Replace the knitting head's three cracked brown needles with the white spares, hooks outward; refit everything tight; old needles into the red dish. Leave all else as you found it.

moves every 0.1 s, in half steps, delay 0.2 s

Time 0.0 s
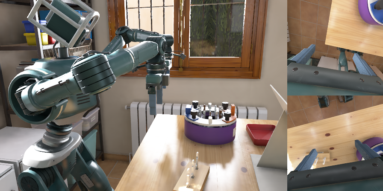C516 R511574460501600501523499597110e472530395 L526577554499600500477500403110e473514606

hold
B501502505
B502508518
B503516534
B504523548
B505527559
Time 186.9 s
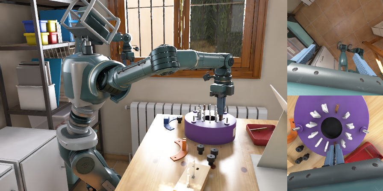C516 R578593492501600500570499572004e517530449 L472577662499600499549500413110e397517665

R503422501500504500500
R519448500500530496500
R538476500500560488500
R548500498500578486500
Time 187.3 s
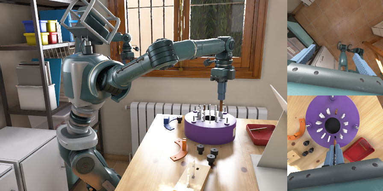C516 R579576492501600501571499571004e516525451 L472577662499600500549500413110e397517665

R556510498502582485500
R557518497505582485500
R560520498506582484500
R560524498508582483500
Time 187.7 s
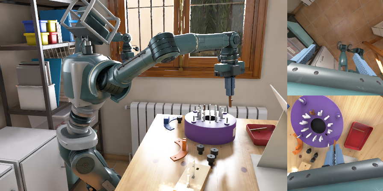C516 R587573492508600499594493532004e518520457 L472577662499600500549500413110e397517665

R558526499510580482500
R557526497513580483500
R557528497515580483500
R558530499517580482500
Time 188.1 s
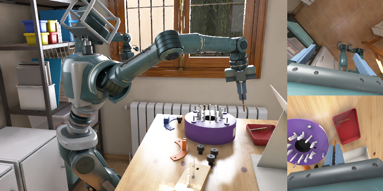C516 R602578491519598496591481463004e523519464 L472577662499600500549500413110e397517665

R557532497519580481500
R554534496522580482500e524520527
R554536499522578482500e524526527
R551538498523576481500
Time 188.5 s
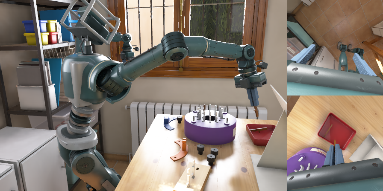C516 R614585490528596495550481415004e528522471 L472577662499600500549500413110e397517665

R547540499524572482500
R534534497517548489500
R519526500508522495500
R507514500
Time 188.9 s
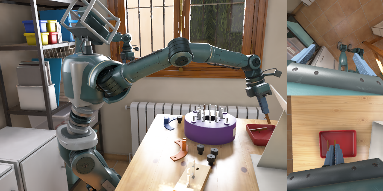C516 R625593489536593493493495400004e534527478 L472577662500600499549500413110e397517665

hold
hold
hold
R499494487500502500500
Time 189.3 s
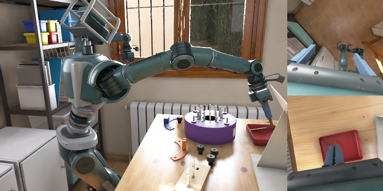C516 R628596489538592493483500401004e535530479 L472577662499600499549500413110e397517665

R498492478499504498500
R497506483498502494500
R494524494497500488500
R493536500495500482500
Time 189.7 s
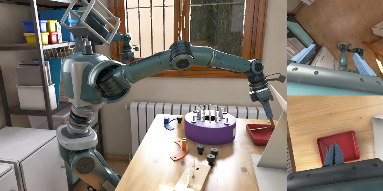C516 R628596486539592492482499402004e535529478 L472577662499600499549500413110e397517665

R493538500497500481500
R494532502498500485500
R496524500498500489520
R498512501498500494500
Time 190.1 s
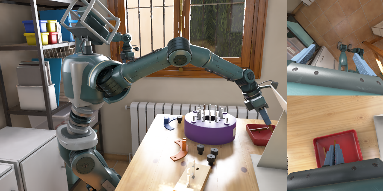C516 R626603486550586490482499402004e532526475 L472577662499600499549500413110e397517665

hold
hold
hold
hold
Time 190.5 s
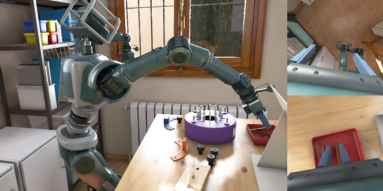C516 R626606487553584489482499402024e532525476 L472577662499600499549500413110e397517665

hold
R497484499500500500504
R497462499498498501500
R496430498498496504500
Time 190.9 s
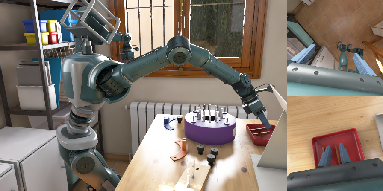C516 R626605487553584489481499402024e532525476 L472577662499600499549500413110e397517665

R494406494497494507500
R486390490496492509500
R480386484496490512500
R472388478496488512500
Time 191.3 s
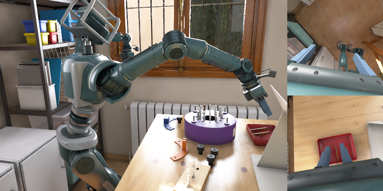C516 R624588486551585490485497401028e528520473 L472577662499600499549500413110e397517665

R462392470496488512500
R448400459496488512500
R439412449494486513500
R427430437494484516500e452490450
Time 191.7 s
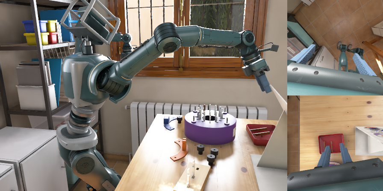C516 R617564480544589491495493400028e521514469 L472577662499600499549500413110e397517665

R417446429495484518500
R411468424496484517500
R406486420496484517500
R404502419496484517500
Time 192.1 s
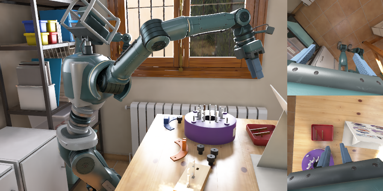C516 R600550466535593493508490401028e510510458 L472577662499600499549500413110e397517665

R406516420496484517500
R408530421496484517500
R409540423497484518500
R410548425497482518500e436532458
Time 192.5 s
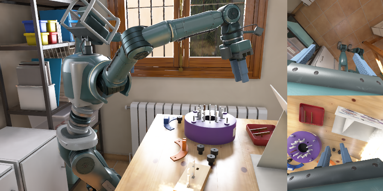C516 R580551450526597495523489403028e496515443 L472577662499600499549500413110e397517665

R414554427499482517500e432524467
R416562430499484517500
R418568434498484515500
R422576436500484514500
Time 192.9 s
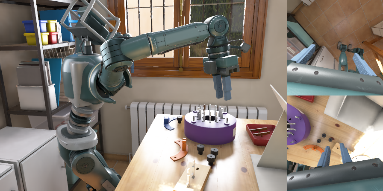C516 R561562434515599497537492407028e481523433 L472577662500600499549500413110e397517665

R427580440502484515500
R436586448501486513500
R446586456500488512500
R461576468501492509500
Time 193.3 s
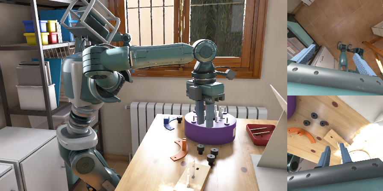C516 R544579421505600499549497413028e468528429 L472577662499600499549500413110e397517665

R476562480500496504500
R489544490
R496524498
R500510500
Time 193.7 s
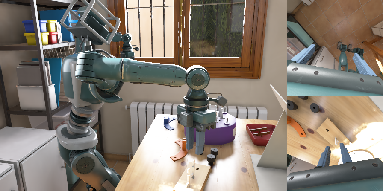C516 R537595415500600500554500416028e463531428 L472577662499600499549500413110e397517665

hold
hold
R500500500
R500500500500494500500
R501502497500470500500
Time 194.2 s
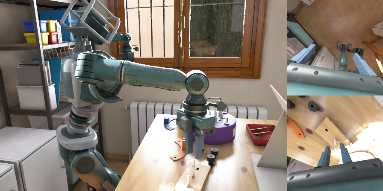C516 R537597415500600499554499416028e463531427 L472577662499600499549500413110e397517665

R501506497500442500500
R501508497501430502500
R501508497501434502488
R501512497500460500500
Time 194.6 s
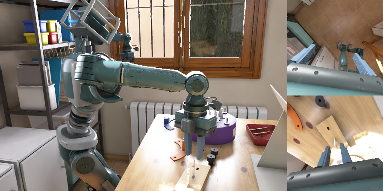C516 R537598414501600499576499435028e463533427 L472577662499600499549500413110e397517665

R499518498500486500500
R500528500e502514496
R500534500
R500528500
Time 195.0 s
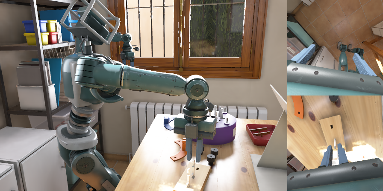C516 R537601414500600499590499456016e463534426 L472577662499600499549500413110e397517665

R500516500500500500484
R500508500
hold
hold
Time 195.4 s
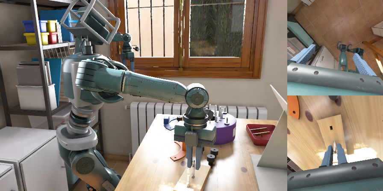C516 R537606414500600499590499456009e463537426 L472577662500600499549500413110e397517665

R500498500
R500486500
R501468502
R506450513500492500500
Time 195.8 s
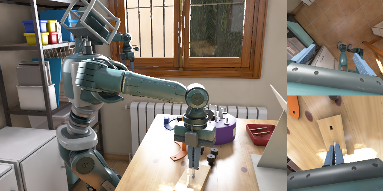C516 R537606414500600499590499456004e463537426 L472577662499600500549500413110e397517665

R515438528500482500500
R530438555500470500500
R542444582501458502500e537502498
R550450594501454502500e551508498
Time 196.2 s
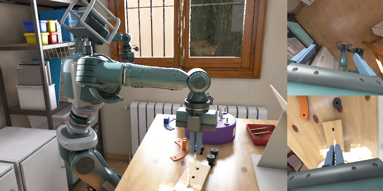C516 R539594418501600499594499465004e463534427 L472577662499600500549500413110e397517665

R553456599500454500500e562512501
R552462602500454500500e570520503
R555464602502454499500
R555466602501454502500e591522516
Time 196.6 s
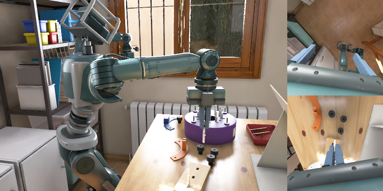C516 R550583439501600499600499499004e474535427 L472577662499600499549500413110e397517665

R552470597501458502500e598530523
R538482571502470499500e576542518
R523490540502482499500e549538514
R513492525500488500500e539534513
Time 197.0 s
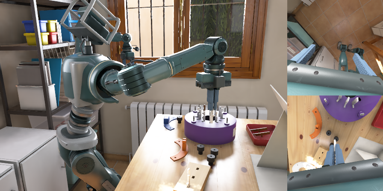C516 R561576461500600500595500532004e494541430 L472577663499600500549500413110e397517665

R513494525500488500500e535534514
R514496526500490500500e531522516
R512496523500490500500e511478510
R513494525500490500500e496436509
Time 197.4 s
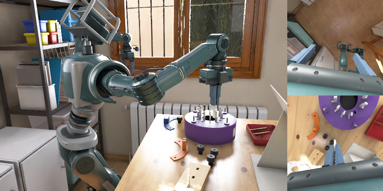C516 R565574467501600500591499541004e503549433 L472577662499600500549500413110e397517665

R515490531500488500500e498430515
R524490546502480499500e505414530
R537490569502468499500e520398554
R543490584500464500500e536414567
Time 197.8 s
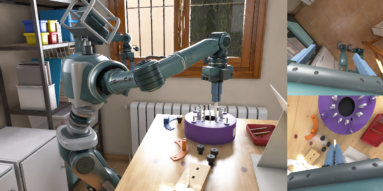C516 R567573471500600500588500547004e505540436 L472577662500600500549500413110e397517665

R542500585502466499500e543446568
R535518570502472499500e538474552
R521544541502484499500
R509560514
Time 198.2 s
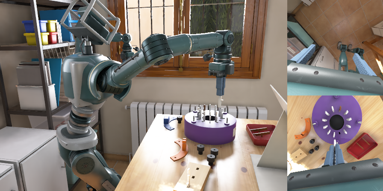C516 R576572490501600500572500569004e512522449 L472577663499600499549500413110e397517665

R503556501
R500540500
R500522500
R499508498
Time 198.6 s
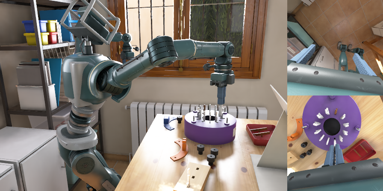C516 R578583493501600500569499572004e516523452 L472577662499600500549500413110e397517665

hold
hold
hold
R502502499
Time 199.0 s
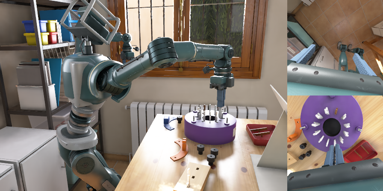C516 R578585493501600500570499572004e516524451 L472577662499600499549500413110e397517665

R501504497
R501508497
R501510497
R500512500
R500512500
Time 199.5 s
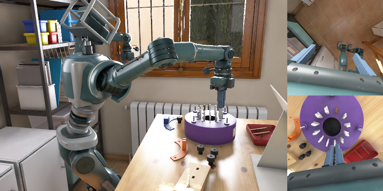C516 R578586493501600500570499572004e516525451 L472577662499600499549500413110e397517665

R500510500
R500510500
R500510500
R500510500
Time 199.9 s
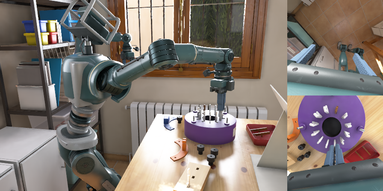C516 R578589493501600500570499572004e516525451 L472577662499600499549500413110e397517665

R500510500
R500512500
R500512500
R500510500
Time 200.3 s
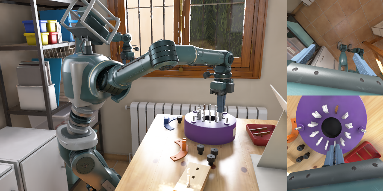C516 R578591493501600500570499572004e517526451 L472577662499600499549500413110e397517665

R500510500
R500512500
R500512500
R500510500
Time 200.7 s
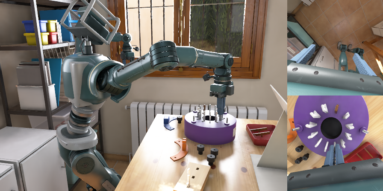C516 R578594493501600500570499572004e517527451 L472577662499600499549500413110e397517665

R500510500
R500510500
R500514500
R502502499500500500500
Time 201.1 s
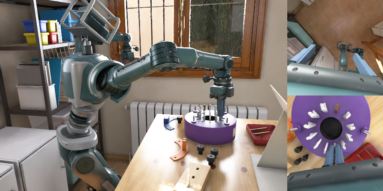C516 R578595493501600500570499572004e517527451 L472577662500600499549500413110e397517665

hold
hold
R500502500
hold
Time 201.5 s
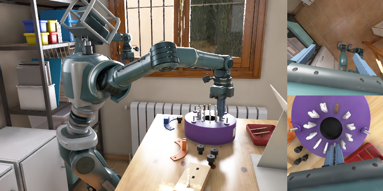C516 R578595493501600500570499572004e517527451 L472577662499600499549500413110e397517665

hold
R500502500501500502510
R500502500501502502509
hold
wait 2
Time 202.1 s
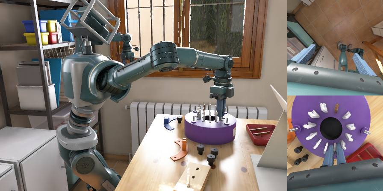C516 R578596493501600500570499571014e517527451 L472577662499600499549500413110e397517665

R500486500
R500468500
R497452507500506500500
R491444515500514500500
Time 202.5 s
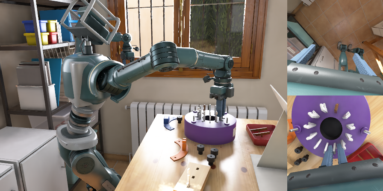C516 R578595493501600500570499571014e517527451 L472577662499600499549500413110e397517665

R477452538499530498500
R461470565499548498500
R455490576499552498500
R458504569500548500500
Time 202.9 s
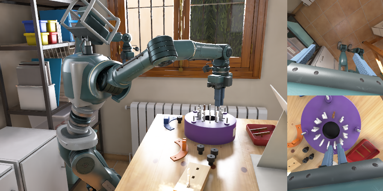C516 R576584497501600500578499562013e515522453 L472577662499600500549500413110e397517665

R470516550500536500500
R482520528500522500500
R491516513503510501500
hold
